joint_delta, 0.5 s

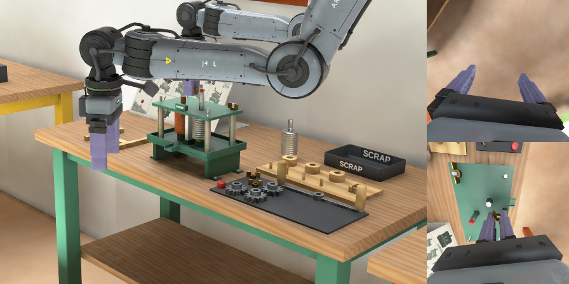R joints 12 7 32 83 -7 -96 1, 444 -491 230, 1 0 -100, 44 90 0, 14. L joints 20 -4 -12 76 4 -96 9, 536 139 243, 0 0 -100, 0 100 0, 94. Torso joints 707. Camera 230 1414 673, 8 -95 -29, -100 -9 2

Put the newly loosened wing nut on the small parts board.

R308384495684499536509486 L500500499500500501500500
